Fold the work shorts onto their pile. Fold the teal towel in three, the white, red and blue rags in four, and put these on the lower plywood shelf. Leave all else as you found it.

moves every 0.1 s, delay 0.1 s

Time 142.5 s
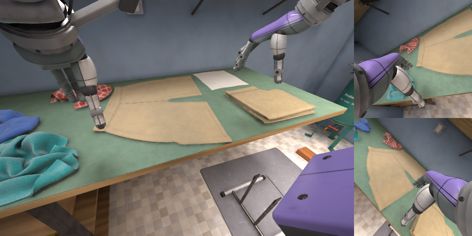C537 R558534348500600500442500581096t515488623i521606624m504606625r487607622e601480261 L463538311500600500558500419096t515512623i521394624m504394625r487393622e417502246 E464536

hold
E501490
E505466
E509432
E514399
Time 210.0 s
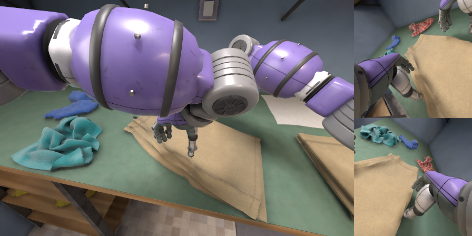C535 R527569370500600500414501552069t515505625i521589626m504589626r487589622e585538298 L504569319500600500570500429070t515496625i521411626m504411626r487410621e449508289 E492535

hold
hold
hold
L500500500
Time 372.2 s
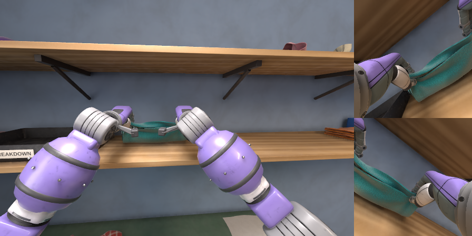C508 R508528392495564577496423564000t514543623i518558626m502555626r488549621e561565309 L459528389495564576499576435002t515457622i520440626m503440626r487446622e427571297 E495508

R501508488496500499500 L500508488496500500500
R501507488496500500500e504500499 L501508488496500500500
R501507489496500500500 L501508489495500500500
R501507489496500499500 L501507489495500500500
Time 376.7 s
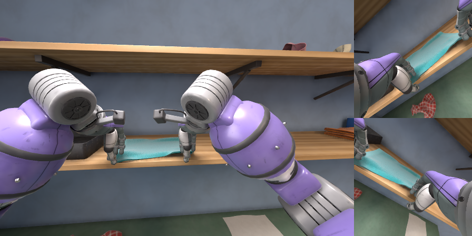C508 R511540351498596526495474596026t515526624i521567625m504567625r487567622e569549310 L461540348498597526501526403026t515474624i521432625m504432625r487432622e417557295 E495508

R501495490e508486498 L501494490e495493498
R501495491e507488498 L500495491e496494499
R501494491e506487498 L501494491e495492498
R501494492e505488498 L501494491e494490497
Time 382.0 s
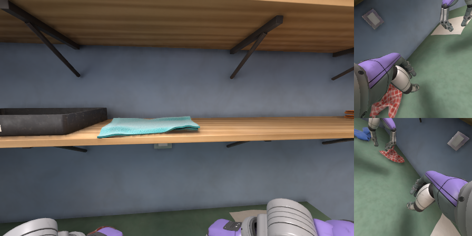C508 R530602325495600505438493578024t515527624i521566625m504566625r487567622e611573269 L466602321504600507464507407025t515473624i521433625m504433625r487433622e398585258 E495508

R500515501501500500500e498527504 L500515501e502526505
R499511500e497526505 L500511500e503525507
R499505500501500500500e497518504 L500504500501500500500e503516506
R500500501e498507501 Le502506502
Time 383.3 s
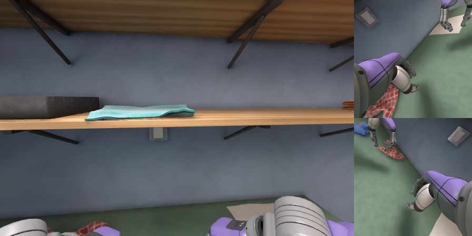C508 R530597322495600507438492578024t515527624i521566625m504566625r487567622e611577268 L467598318504600508464509407025t515473624i521433625m504433625r487433622e400588257 E495508

B498469461
B498466458
B498466458
B498467459
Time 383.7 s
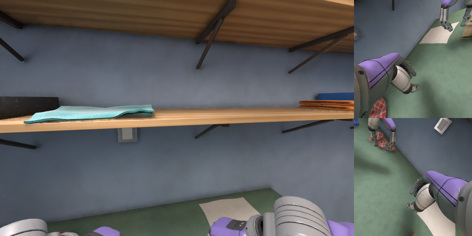C508 R530598322495600507438492578024t515527624i521566625m504566625r487567622e613577266 L467598318504600508464509407025t515473624i521433625m504433625r487433622e402588259 E495508

B498470461
B498474467
B499480474
B499486482
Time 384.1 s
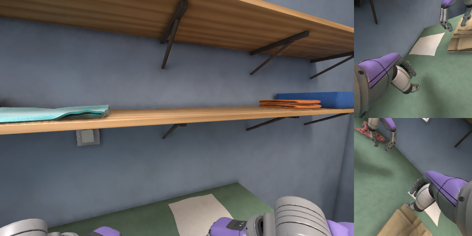C508 R530598322494600507438491578024t515527624i521566625m504566625r487567622e611577267 L467598318503600508464509407025t515473624i521433625m504433625r487433622e400588258 E495508

B500493490
hold
hold
hold
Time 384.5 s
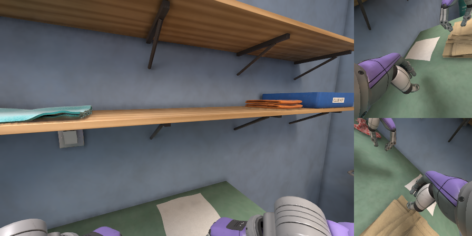C508 R530598322495600507438491578024t515527624i521566625m504566625r487567622e610577268 L467598318503600508464509407025t515473624i521433625m504433625r487433622e399588257 E495508

hold
hold
hold
hold
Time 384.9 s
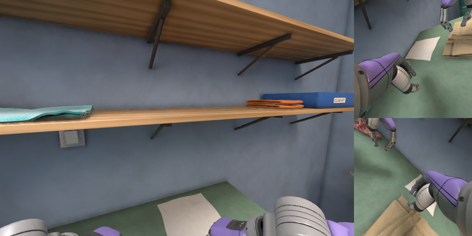C508 R530598322495600507438492578024t515527625i521566625m504566625r487567622e610577268 L467598318504600508464509407025t515473624i521433625m504433625r487433622e400588257 E495508

E499503
E492521
E481551
E468584
E460604
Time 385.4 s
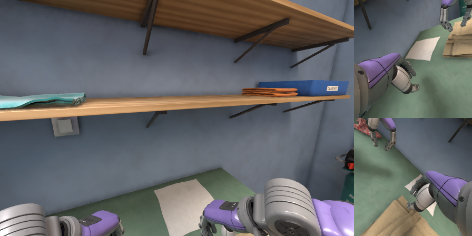C518 R524594323494600506433492574024t515527624i521566625m504566625r487567622e608574274 L461594315503600509470509405025t515473624i521433625m504433625r487433622e398585250 E491518

E460606
E467587
E479555
hold
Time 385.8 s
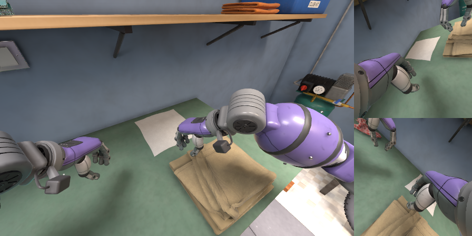C539 R511587327494600505423492563024t515527624i521566625m504566625r487567622e600567290 L449587310502600509484509402025t515473624i521433625m504433625r487433622e396577236 E483539

hold
hold
hold
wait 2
R503500511 L505500509
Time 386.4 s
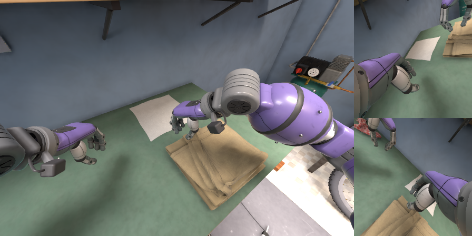C542 R508586327493600505422492562024t515527625i521566625m504566625r487567622e599566293 L448586309502600509486509401025t515473624i521433625m504433625r487433622e396576234 E482542

R506500522500499500500m500501500r500501500 L510501518r500499500
R507500528500498500500 L513502523
R507501528500498500500 L513502523
R507501528500498500500 L513502523
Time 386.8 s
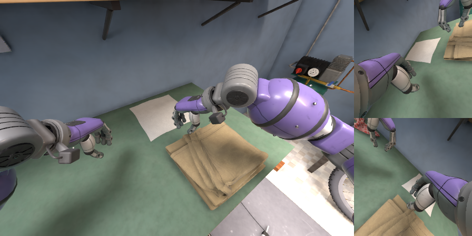C542 R511586336494600505420492560024t515527625i521566625m504567625r487567622e599565294 L452587316502600509486509401025t515473624i521433625m504433625r487433622e402578243 E482542

R507501529500498500500t500499500i500501500 L513504524t500501500m500499500
R508502532501498500500 L515506526500500500500
R508503532501498500500r500501500 L515506526i500499500r500499500
R508503533500498500500 L515508526
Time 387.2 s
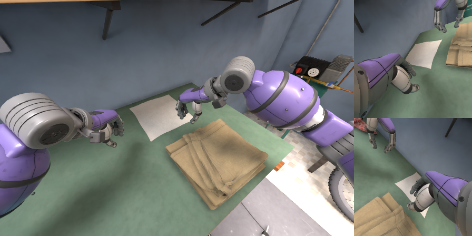C542 R514587349493600505419492558026t515526625i521567625m504567625r487567622e596564296 L458588327502600508486508401026t515474625i521433625m504433625r487432622e409579252 E482542

R507503533500498500500i500501500m500501500 L515509527
R507504533500498500500 L515510527500500500500
R507505532501497500500t500499500 L514511525t500501500m500499500
R506506531501497500500 L514512523
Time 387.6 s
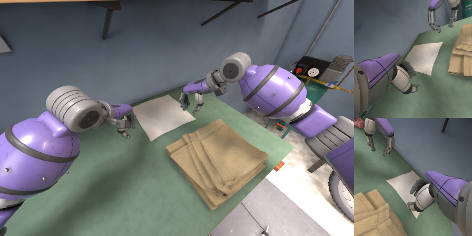C542 R517588363493600504417492555026t515526625i521568625m504568625r487568622e591564300 L464592338501600508486508401027t515474625i521432625m504432625r487432622e417579260 E482542

R505506529500498500500 L513512522
R505508527500499500500 L512512522500501500500
R505511525 L511513520
R504516523 L510515517
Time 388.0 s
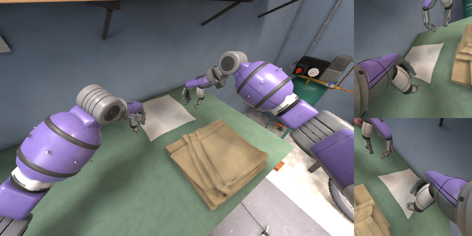C542 R520592375493600504415492552027t514525625i521568625m504568625r487568622e584564304 L470598348501600507485507401028t515475624i521432625m504431625r487432622e424579265 E482542

R503519521 L508516515
R502523519 L507517514
R502525517 L507517512
R502526515 L506517510
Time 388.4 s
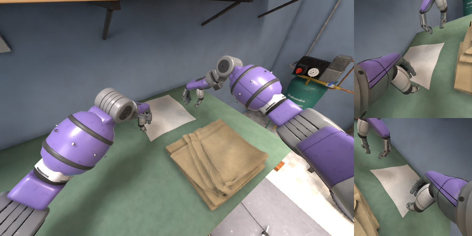C542 R521600384493600504415492552027t514525625i521568625m504568625r487568622e577565307 L474605354501600507485507401028t515475625i521432625m504431625r487432622e429580267 E482542

R502524513 L505516509
R501523512 L504516508
R501522510 L504515507
R500514506 L503509504
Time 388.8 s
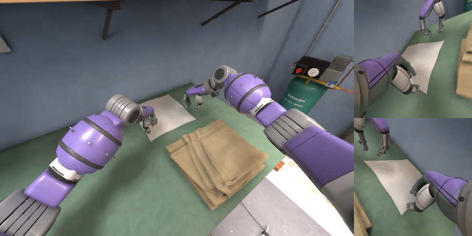C542 R522611390493600504415492552027t514525625i521568625m504568625r487568622e570567309 L476612358501600507485507401028t515475625i521432625m504431625r487432622e432581268 E482542

hold
hold
L500500500
hold
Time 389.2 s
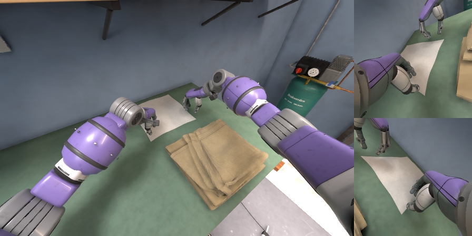C542 R522613391493600504415492552027t514525625i521568625m504568625r487568622e570567309 L476613358501600508485508401028t515475625i521432625m504431625r487432622e433582268 E482542

hold
R500499501
hold
R499500501500499500500
R500500500
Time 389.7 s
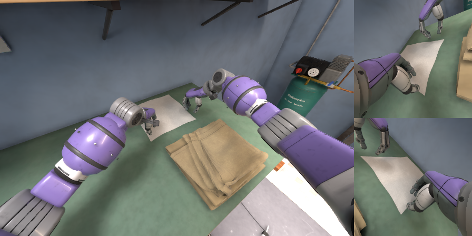C542 R522613391493600504415492552027t514525625i521568625m504568625r487568622e569567309 L476613358501600508485508401028t515475625i521432625m504431625r487432622e433582268 E482542

R500500500
hold
R500504499 L500503500
R500509499 L499508500
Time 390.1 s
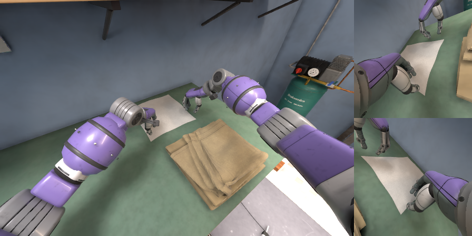C542 R522613391493600504415492552027t514525625i521568625m504568625r487568622e569567309 L476614359501600508485508401028t515475625i521432625m504431625r487432622e433582268 E482542

R501513499 L499512500
R501513499500501500500 L499513500
R500513499 L499514500e499502498
R500514499 L499514500501499501500
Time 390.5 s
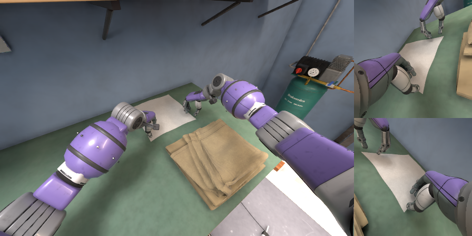C542 R522619390493600504415492552027t514525625i521568625m504568625r487568622e568569308 L476619358501600508485508401028t515475625i521432625m504431625r487432622e433583267 E482542

R501511499 L499510500
R501505500 L500505500500500500500
L500501500
hold
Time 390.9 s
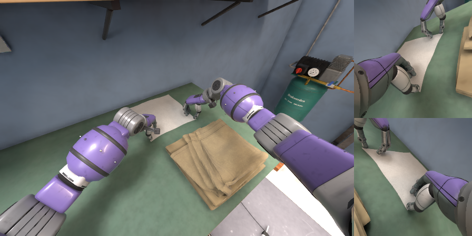C542 R523622390493600504415492552027t514525625i521568625m504568625r487568622e568570308 L476622359501600508486508401028t515475625i521432625m504431625r487432622e433584266 E482542

hold
R500500500
R500502500 L500501500
R500503500 L500503500
R499503500 L500503500
R499503500t501500500 L500503501
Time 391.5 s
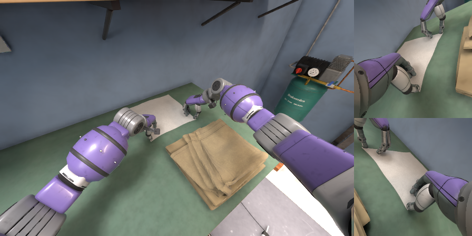C542 R523622390493600504415492552028t514525624i521568625m504568625r487568622e567570308 L476622359501600508486508401028t515475624i521432625m504431625r487432622e433584266 E482542

hold
R500503500
hold
L500503500
Lt501499500
R499504500
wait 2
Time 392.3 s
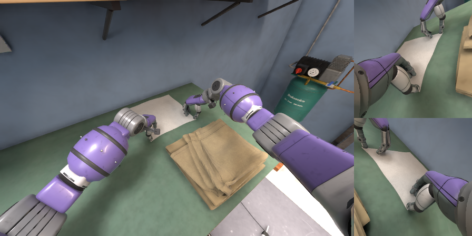C542 R522623391493600504415492552028t515525624i521568625m504568625r487568622e567570308 L476622359501600508486508401028t515475624i521432625m504432625r487432622e433584267 E482542

Rt501503500i500498500m500498500r500498500 Lt501497500i500502500m500502500r500502500
R499503500500500500500t501505499m500499500r500495500 L500503502t501495499r500506500
R498503501t501502500m500498500r500497500 L500504503t500498500r500502500
R497504502t501503500r500496500 L500503504t501497500i500501500r500504500
R496503502t501508498i500496499m500498499r500497500 L500503504t501491498i500504499m500502499r500503500
R496504501t500505500i500496500m500496500 L500503504t500499500i500504500m500505500
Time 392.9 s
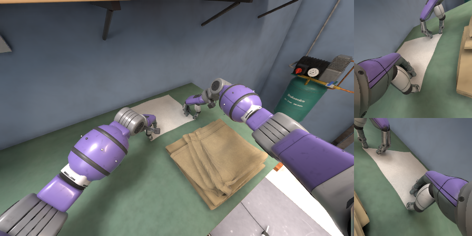C542 R522623391494600504415492552025t515526625i521566625m504566625r487564622e566569309 L476622360501600508486508401026t515475625i521434625m504433625r487436622e434584268 E482542

R497503501t500499500m500496500r500497500 L500503503t500501500i500504500r500503500
R497503502i500497501m500496501 L500502503i500503501m500504501
R497503502i500496500m500495500r500496500 L500503503i500504500m500505500r500504500
R497503502i500495500m500495500 L500503503t500499500m500503500r500504500
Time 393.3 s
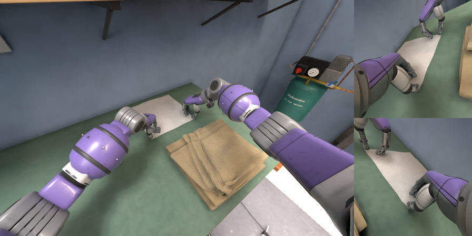C542 R521623392493600504415492552020t515526624i521561626m504561626r487560622e564569309 L476623361501600508486508401020t515474624i521439626m504439626r487440622e435583268 E482542

Rt500505499i500498499m500499499r500496500 L500503503t501492499i500503499m500501499r500505500
R498504501t501513497i500496498m500499498r500496500 Lt500496500i500502500m500502500r500502500
R498504501t500506500i500496500m500495500r500495500 L500503502t500493500i500504500m500505500r500506500
R498503501t500504501i500498501m500497501r500494500 Lt500494500i500504500m500504500r500506500
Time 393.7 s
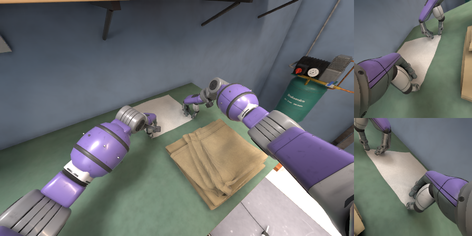C542 R520623392494600504415493552011t515531623i521556624m504558624r487555622e563569310 L476623362501600508486508401015t515472624i521443625m504442625r487444622e435583269 E482542

Rt500501501i500499501m500497501r500494500 Lt500493500i500505500m500505500r500506500
Rt500504500i500496500m500495500r500494500 Lt500493500i500505500m500505500r500505500
Rt500506500i500495500 Lt500493500i500505500m500505500
Ri500495500m500495500 Lt500492499i500505499m500505500
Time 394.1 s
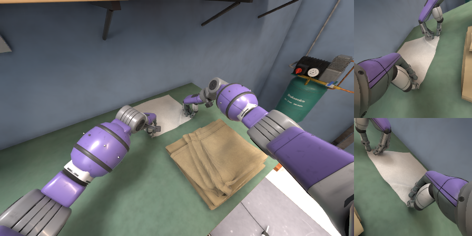C542 R520623392494600504415492552007t515532624i521554625m504554625r487549622e563568310 L476622362501600508486508401006t515468625i521448626m504447625r487451622e435583269 E482542

Rt500506500i500495499m500495500 Lt500491499i500504499m500505500
Rt500507500i500495499 Lt500492499i500503499
Rt500508499 L500503501t500492499
Rt500506499i500499500 Lt500492499
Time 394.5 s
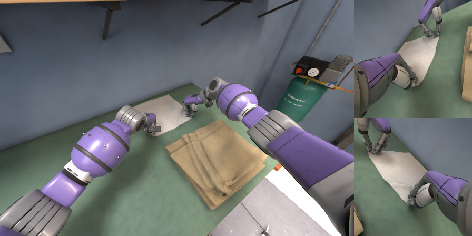C542 R520623392494600504415492552000t515536626i521548625m504547625r487547622e563568310 L476623362501600508486508401000t514462625i521451625m504453626r487453622e435583269 E482542

Rt501513496i499495498m500497499 L500503501t501492499
R499503500t502521492i499491496m500495497 Lt501492498i499503499m500502499
Rt502525489i498487494m500494496 Lt502484494i499508497m501504498
Rt503523490 Lt503476490i498513495m501506496
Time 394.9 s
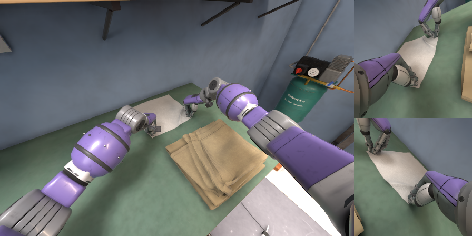C542 R520623392494600504415492552000t515540625i521548625m504546625r487547622e563569310 L476623362501600508486508401000t514461626i521451625m504453626r487453622e435583269 E482542

Lt503475489i498514494m501506496
Rt503519492i495489495
hold
R500502501m502495498 L500503500t503479491i495510496
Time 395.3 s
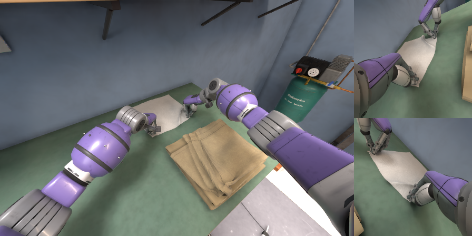C542 R520623392493600504415492552000t513546622i522548625m503545624r487547622e563569309 L476623362501600508486508401000t514455624i525455624m504454625r487453622e436583268 E482542

Ri498486494 Li495508496
R500503500
Li497510495
Ri495490496 L500503500
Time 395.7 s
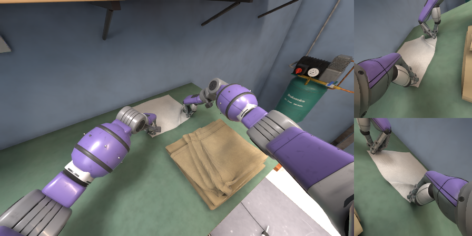C542 R520623392493600505415492552000t515546623i525546624m504546625r487547622e563569310 L476623362501600508486508401000t514455624i523455624m504454625r487453622e436583268 E482542

hold
R500504500 Li495508496
hold
hold
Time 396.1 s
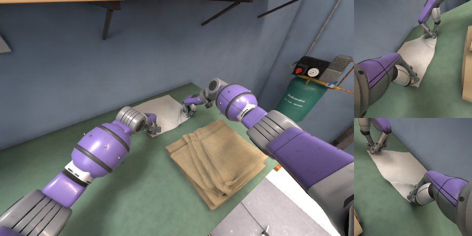C542 R520623392493600505415492552000t514547622i523546624m504545625r487547622e563569310 L476623362501600509486509401000t514453623i524454624m504454625r487453622e436583269 E482542

L500504500
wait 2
R500502499 L500502500
R500500499 L500500500
R500499500 L500498500
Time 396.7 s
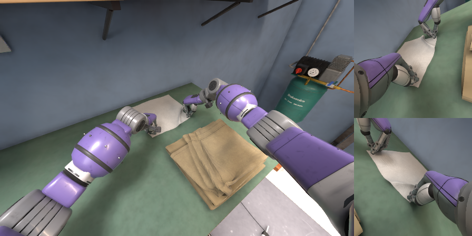C542 R520623392493600504415492552000t514547622i523546624m504546625r487547622e563569309 L476623362501600508486508401000t514452623i524454624m504454625r487453622e436583268 E482542

R500497500 L500497500
R500495500 L500495500
R500495500 L500494500
R500495500t503510496i497493497m500498498r500502500 L500495500t502490495i496506497m500503498r500498500
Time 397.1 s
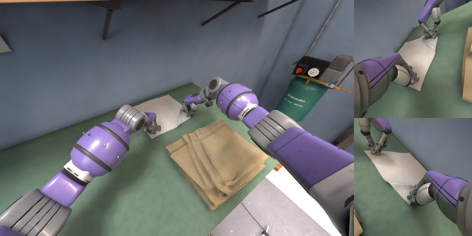C542 R520622392493600504415492552000t514547622i523546624m504546625r487547622e564568309 L476621362501600508486508401000t514452623i524454624m504453625r487453622e435583268 E482542

R500495500t502502499i498500499m500503499r500504500 L500496501499500500500t501498499i497501499m500499499r500497500
R500495500499500499500t501490502i499510501m500508499r500511500 L500495501t501511501i498491501m500490501r500490500
R499495501t502494502i499506501m500506500r500504500 L500495501499500500500t502507502i500496501m501495500r500495500
R498496501499500499500t501489502i499508500m500510501r500507500 L500495501498500500500t501513502i500491501m500491501r500492500
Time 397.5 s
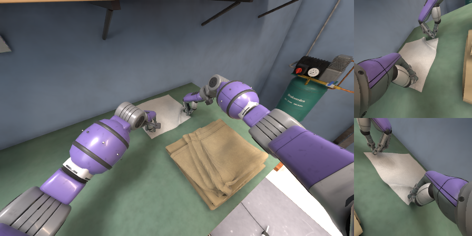C542 R520619392494600503415493552000t514547622i522553625m504550623r487555622e564567310 L476619362501600507486507401000t513455622i522448625m504447625r487446622e435581269 E482542

R498496501t501490502i500504500m499507502r500502500 L500496501t501509502i500496501m500496501r500498500
R498496502499499499500t500489501i500507500m500509501r500508500 L500496501499500500500t500510500i500492500m500492500r500493500
R497497502499499498500t500496501i500502500m500502501r500503500 L500497501499500500500t500502500i500498500m500498500r500498500
R497497501t500493501i499507500m500506500r500507500 L500496501498500500500t501506500i499494499m500494499r500494500
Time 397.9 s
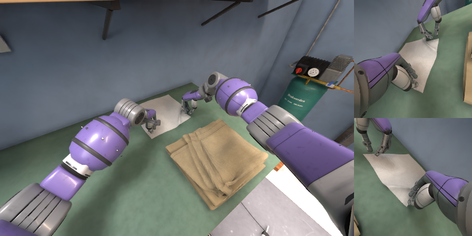C542 R519618393496600502415495552009t515535624i522559626m504559625r487560622e562566311 L476618362501600505486505401010t514466624i522441626m504441626r487441622e436580270 E482542

R498497502t500498500i499502500m500502500r500502500 L500497501t501502501i499498500m500498500r500498500
R498497502500500499500t500493500i500507500m500507500r500507500 L500498502499500500500t501507500i499493500m500493500r500493500
R497498502t500499500i500501500m500501500r500501500 L500499501499500500500t500502500i500498500m500498500r500498500
R497499501499500499500t500494500i500506500m500506500r500506500 L500498501499500500500t500506500i500493500m500494500r501493500
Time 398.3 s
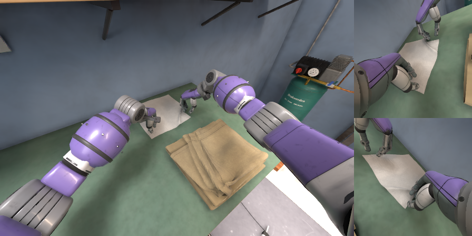C542 R518617393497600502414497552021t515529625i521565626m504565626r487566622e560564312 L476616363501600503486503401021t515471624i521435626m504435625r487435622e436579272 E482542

R498499501t500493500i500507500m500506500r500506500 Lt500506500i500493500m500494500r501493500
R499499501i500506500 L500499501t500506500i500494500
hold
hold
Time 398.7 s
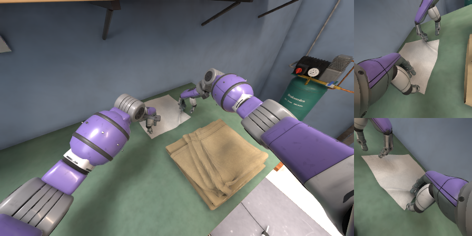C542 R517616394498600501414498552033t514522624i521571626m504571626r487572622e559563313 L476616363501600502486503401034t515477624i521429626m504429625r488428622e437578272 E482542

R500500500
R499501500 L500501500
R498506500500502500500 L500506500
R497511500500503500500 L500512500
R496515500501504500500 L500515500
R496513501501504501500 L500514500
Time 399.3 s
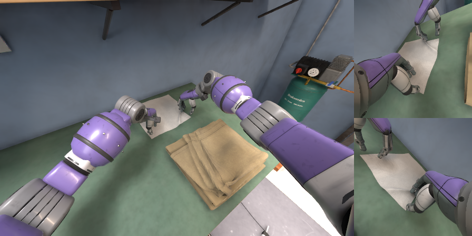C542 R516619394498600501416498554033t514522624i521571626m504571626r487572622e558565312 L476619363501600502486502401034t515477624i521429626m504429625r488428622e437580272 E482542

R498508500 L500509500
hold
hold
hold
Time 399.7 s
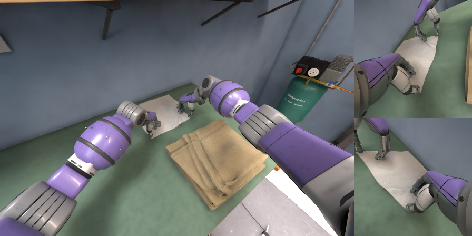C542 R515622394497600502418497557033t514522624i521571626m504571626r487572622e558566311 L476622363501600502486503401034t515477624i521429626m504429625r488428622e438580271 E482542

hold
R500501500
R500502500 L500502500
R500504500 L500504500
R500505500 L500505500
R500506500t501500500 L500506500
